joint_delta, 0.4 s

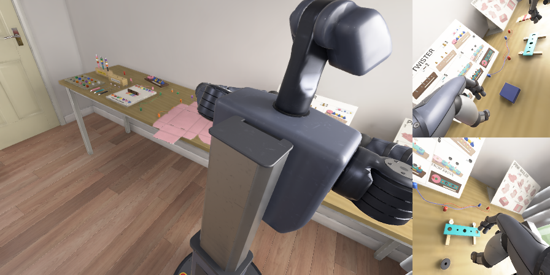R joints 83 41 -103 111 41 -77 96, 546 -162 116, -1 0 -100, 96 -26 0, 51, tips 14 14 125, 24 80 126, 6 80 125, -10 40 66, -21 39 60. L joints 61 50 -71 106 53 -59 33, 563 173 133, 0 0 -100, -91 42 0, 30, tips 14 -24 124, 24 -69 125, 6 -70 125, -10 -40 66, -22 -39 59. Torso joints 728. Base. Camera -391 -141 723, 61 53 -59, 70 -71 8

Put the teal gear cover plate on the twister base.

R475482459358504765262501t500499500i500501500m500500500r500500500l500500499 Lt500499500i500501500m500500500r500500500l501500500 B500500500
